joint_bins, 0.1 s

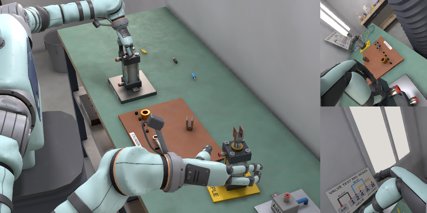R joints -26 77 43 129 70 -52 124, 411 -418 491, 72 57 -39, 63 -77 4, 81, tips 13 -10 103, 18 89 104, 3 90 105. L joints 8 64 -3 75 131 -99 -53, 371 487 163, 0 0 -100, -34 94 0, 3, tips 20 -27 90, 15 -48 92, 6 -37 53. Torso joints 427. Base. Camera 161 -938 1066, 18 76 -62, 97 -25 -3

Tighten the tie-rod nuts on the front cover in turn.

128 128 128 128 128 128 128 255 128 128 128 128 128 128 128 128 128 128 128 128 128 128 128 128 0 128 128 128 128 128 128 128 128 128 128 128 128 128
